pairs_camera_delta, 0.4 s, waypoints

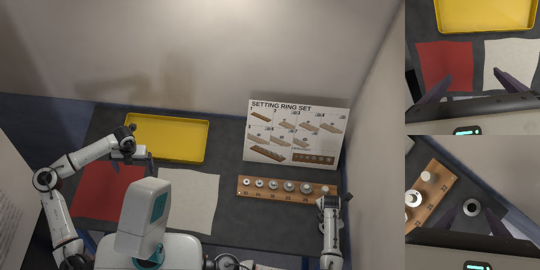R 506 363 1757, 20 46 86, 38 78 -50, 80. L -278 144 1777, 2 54 84, 100 1 -3, 128. Base. Camera 1739, -2 -54 -84

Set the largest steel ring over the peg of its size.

R: position x=+1 y=+20 z=+31 | base forward=+0 left=+0 turn_left=+0.0
